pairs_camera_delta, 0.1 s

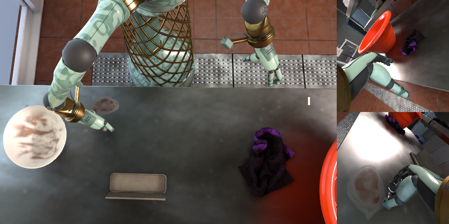R -216 33 951, 8 10 99, 80 59 -13, 26, tips 13 13 90, 13 66 91, 5 37 62. L 251 -114 798, 0 21 98, -70 -70 15, 81, tips 13 10 103, 18 -89 104, 3 -89 105. Camera 934, 0 -21 -98

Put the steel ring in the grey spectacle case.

R: position x=+1 y=+1 z=+3 rotation rx=+0.0 ry=+0.3 rz=-0.1 grip=-6 thumb thumb_x=+1 thumb_y=+4 thumb_z=+0 index index_x=+1 index_y=-4 index_z=+0 middle middle_x=+0 middle_y=+0 middle_z=+0 | L: position x=+0 y=+0 z=+0 rotation rx=+0.1 ry=+0.0 rz=+0.0
